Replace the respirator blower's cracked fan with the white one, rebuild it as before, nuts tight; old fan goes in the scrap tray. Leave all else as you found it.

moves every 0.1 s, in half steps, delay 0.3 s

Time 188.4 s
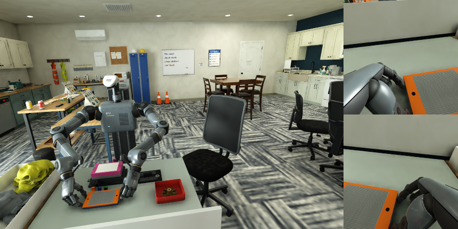C516 R374669443552585505498507400027t516516624i526576625m506544575r487540567e302613541 L427671452448585491473494596028t516485623i526424625m506456575r487460567e479618564

R497498497 L503496499i500500499
R496496500 L506494502t503499500
R496492500t502500500 L504494502
R500494500t500501500 L500496500t500500501i500499500
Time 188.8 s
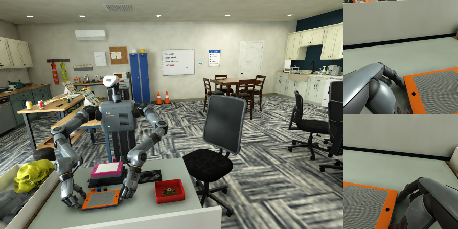C516 R374669441552585505498507400028t517515623i526576625m506544575r487540567e304613540 L427671451448585491474494596027t517484623i526424625m506456575r487460567e477617563

R504498500t498501500 L494498500t498500500
R508500501 L492500499
R510500502t498501500 L489500500t499501500
R507500503 Lt500501500
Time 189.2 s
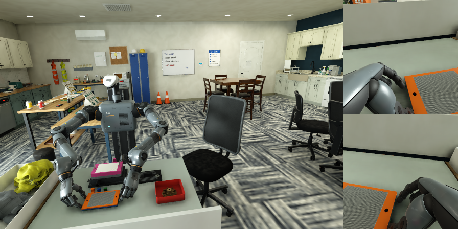C516 R374668441553585505498507400028t519515624i526577625m506544575r487540567e304613540 L427670451448585491474494596027t519483624i526424625m506456575r487460567e478617563

R507498505 L493498501
R506498507t501500500i500499500 L492498503
R506498507 L491498505
R505498509t501499500 L492498508t501501500i500499501
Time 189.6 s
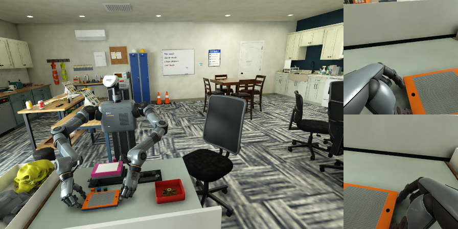C516 R374668441552585505498507400027t516517623i526577625m506544575r487540567e304613540 L427669451448585491473494596027t516483624i526424625m506456575r487460567e478617563

R507500509i500498500 L492500508
R508500508t502499500 L493500506
Lt502501500
hold
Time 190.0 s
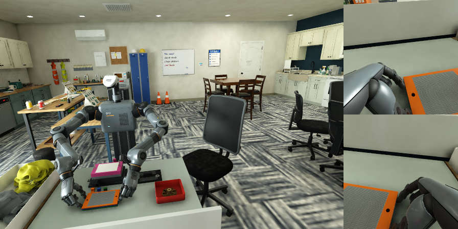C516 R374668442552585505497507400027t516516623i526577625m506544575r487540567e303613541 L426669451448585491473494596027t516483623i526424625m506456575r487460567e478617564

Li500499500
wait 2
R503500503 L495500502
R501500503 L499500502t503502501
R496502500500498500500e498492499 L504500502501502498500
R492502499498500504500t502501500 L508502501502500494500
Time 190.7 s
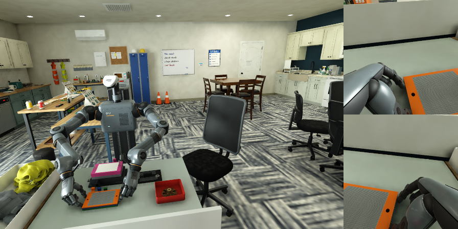C516 R374668443552585505498507400028t516516623i526577625m506544575r487540567e302613541 L427669452448585491473494596027t516484623i526424625m506456575r487460567e479618564

R490502498499502508500 L512504498504500491500t501500500
R493504501500502511500t500501500i500501500 L508506497505500489500t499499500
R497504501500502511500t499500500 L503506497504500491500
R500506500501502509500 L503504499504500491500t498499500i500501500
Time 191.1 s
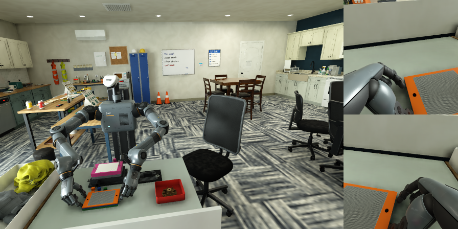C516 R373668443552586505498506400027t518516623i526576625m506544575r487540567e302612541 L427670452450586492474494596029t519486624i526423625m506456575r487460567e479617564

L500502500
R500500500499500502500
hold
Lt499499499
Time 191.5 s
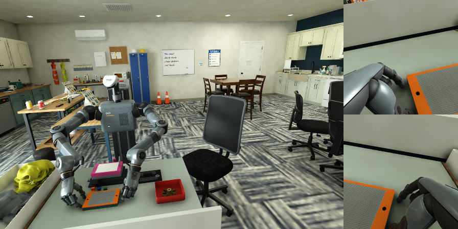C516 R372670443545589504496507400027t517516623i526576625m506544575r487540567e303612540 L429671452456590495474493596028t517485624i526423625m506456575r487460567e477616562

R498500504500502500500 L500502504
R495500522498508499500 L498502521496492498500
R492498540497516501500 L496502542494484500500e539510531
R494496547497520501500 L492502551494480500500i500500499
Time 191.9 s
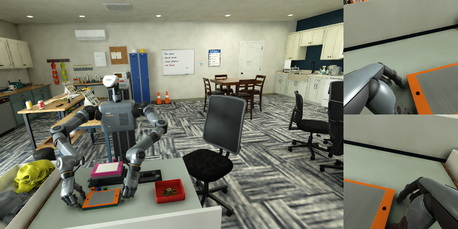C516 R372670443544590504496506400027t517516623i526576625m506544575r487540567e303612540 L429671452457590495474493596028t517484624i526424625m506456575r487460567e477616562

R500498543496522498500 L490502546496478498500t499502500
R509500530496520498500 L482504527498474499500t499503501
R516500513498518499500 L476504512498472499500
R513500499498510499500 L480504501498482499500t500504501
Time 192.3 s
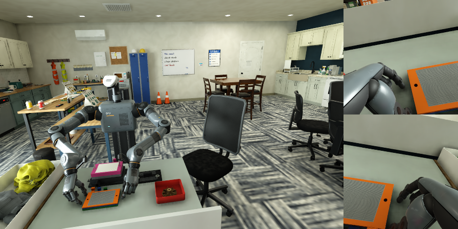C516 R371669450544590498486505401027t517516623i526577625m506544575r487540567e296613544 L428671459458590487464496593025t517482623i526424625m506456575r487460567e483618567

R507502494 L492506492498494499500
R501502492 L499506491
R501502492 L499506491498500499500
R500502494
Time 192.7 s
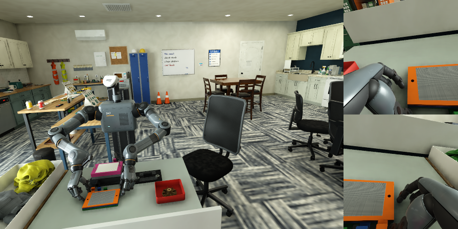C516 R373669453544589490474503404027t517516623i526577625m506544575r487540567e295616545 L425670462462590479448498586027t516484624i526424624m506456575r487460567e482621568

Lt500498500
R499500502 L500506504t500497500
R497500507502498501500 L503506508500502500500
R487500505502492501500e486484503 L513504505502512501500t500497500
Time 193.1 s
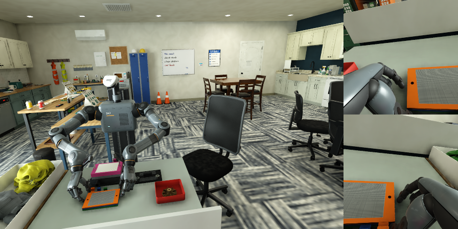C516 R374669452544589490474502404027t517516623i526577625m506544575r487540567e296617545 L425670461462590478448498586031t517487624i526424624m506456575r487460567e481622568

R482500497502486501500 L522504498503524499500
R489500478503480499500 L520504482503528499500t498499499
R498502462504478500500 L517504464502524501500t497499499
R506504453504480502500 L508504454502522501500
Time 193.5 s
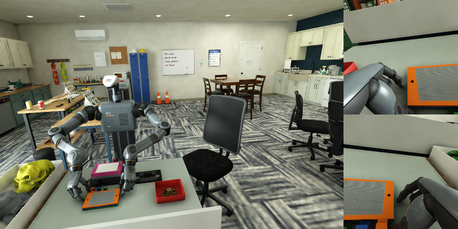C516 R372669453544590493478503403027t517516623i526577625m506544575r487540567e294614546 L426671462460590482454497589028t519484624i526424624m506456575r487460567e484620569

R508504454504482502500 L504502454503518499500
R505500472502490501500 L501502470500510500500t498497500
hold
Lt498496500
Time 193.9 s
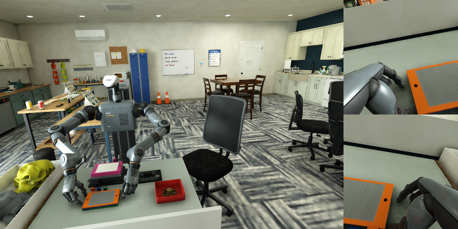C516 R371669446544590501491505401027t517516623i526577625m506544575r487540567e299612542 L428671456457590491469495595029t517486623i526424624m506456575r487460567e481617565

hold
Lt499497500
hold
R501502498
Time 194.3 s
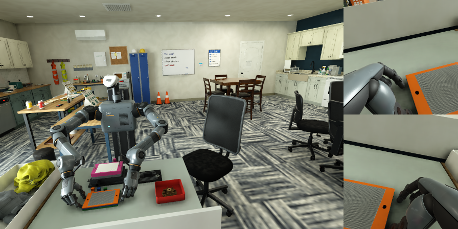C516 R372669443544590503495506400027t517516623i526576625m506544575r487540567e302611540 L428671452457590493474495596028t516484623i526424624m506456575r487460567e478616563

hold
Lt500497500
R500502500
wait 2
L499504519498492499500e519500512
L497504538498484499500
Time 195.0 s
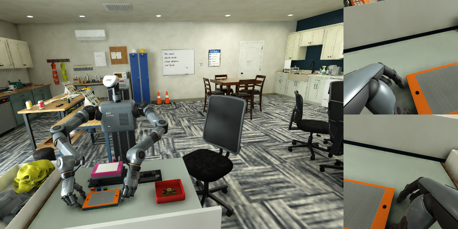C516 R372670443544590503495506400027t517516623i526576625m506544575r487540567e303611540 L429671452457590493474495596027t516484624i526424624m506456575r487460567e478616563

L494504547498480499500
L490504546496478498500t499503501
L481504531496472498500t499504501
L475504513498472499500t499506501
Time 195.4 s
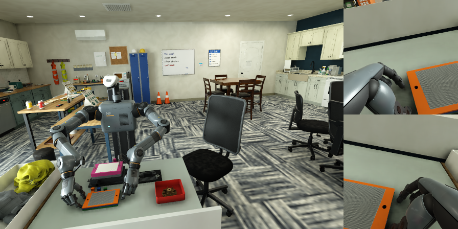C516 R372670443544590503495506400027t517516623i526576625m506544575r487540567e302611540 L428671457458590489466496594023t517479623i526424624m506456575r487460567e482616565

L481506499498482499500t499506500
L491506490t499506500i500500501
L496506490t499505500
L498506490t500504500
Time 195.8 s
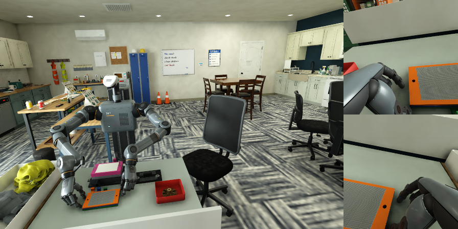C516 R372670443544590503495506400027t517516623i526577625m506544575r487540567e302611540 L425670462462590480450498586024t517480624i526424624m506456575r487460567e483620569

hold
Lt501500500
hold
Lt501499500
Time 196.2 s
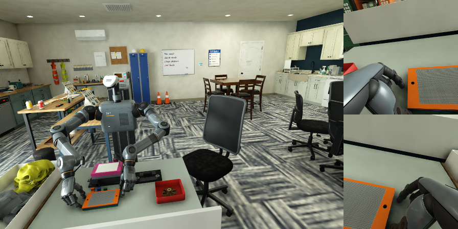C516 R372670443544590503495506400027t517516623i526577625m506544575r487540567e302611540 L425670460462590479449498586030t516487624i526424625m506456575r487460567e481621567

L497506501t500498500
L499504508502496501500
L501504513504498502500t500498500
L511504509504510502500t499499500
L520502499502524501500
L520500482502528501500e508476497
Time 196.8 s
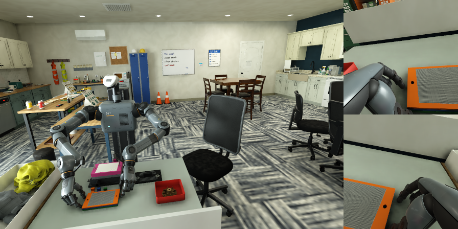C516 R372670443544590503495506400027t517516623i526576625m506544575r487540567e302611540 L425671461462590480448497585027t518484623i526424625m506456575r487460567e482621568

L516502466502524501500e491474481
R502502496503498499500 L507502457502520501500
R502502496504496500500 L500502459502518501500t498499501
R505502498 L497502471
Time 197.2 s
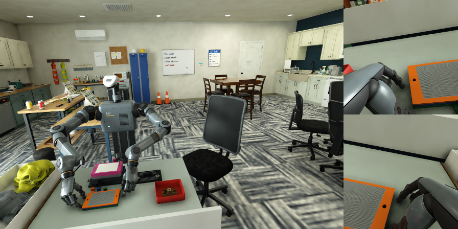C516 R372670443544590503495506400027t517516623i526576625m506544575r487540567e302611540 L427671461459590488461494592028t518484623i526424625m506456575r487460567e483618568

R509502499 L495502487t499499500
R512502503 L491504496
R512504503 L488504497t500497500
R511504500 L488504497t501497500
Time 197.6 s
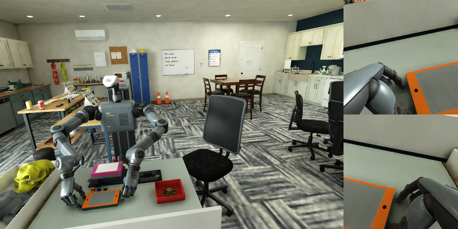C516 R372670442544590505497507400027t517516623i526576625m506544575r487540567e304611540 L428671453457590494472493596029t516486624i526424625m506456575r487460567e477615562

R509502499 L488504497
R508502501
L491504501t502497499
R508502501500498496500i500501501 L491502501498502504500i500499499
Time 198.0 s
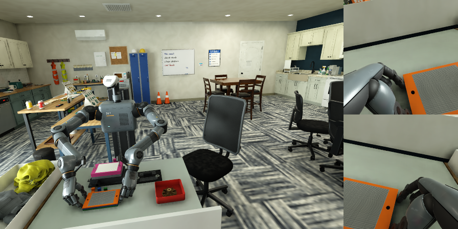C516 R375670443544590505497507400027t516516623i526576625m506544575r487540567e305611539 L426671452457590494472493596028t515484624i526424625m506456575r487460567e476615561

R506500500501498492500 L492502499499502508500t503497499
R506498500503498488500 L492498499497500512500
R506494500502500486500 L491492501497500514500i500501500
R507490503501500487500 L491488501497500512500
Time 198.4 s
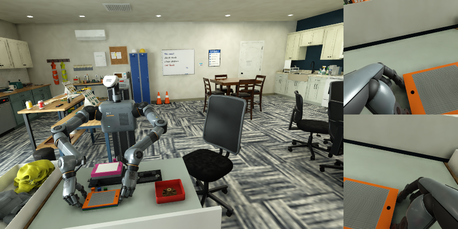C516 R375670443545589505497507400027t516516623i526576625m506544575r487540567e304611539 L426671452456590494472492596027t516483623i526423625m506456575r487460567e476615562

R507486503502498490500t502499501 L492486503498500510500t503500501
R507486503500498494500i500499499 L490486502
R510488502500498496500 L489488500498502504500i500502500
Rt503499500i500499499
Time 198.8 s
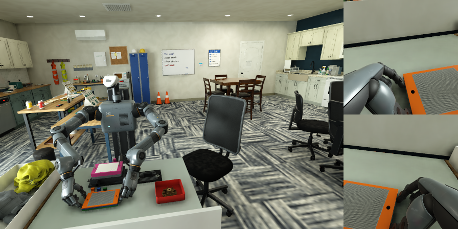C516 R374669442552585506497509400027t516517623i526578626m506544575r487540567e303612540 L426670452449586493472491596027t516482623i526422625m506456575r487460567e478616563

Lt505500500
R509498504 L488496502
Rt504499500 Lt505501500
Ri500498500 Li500502501
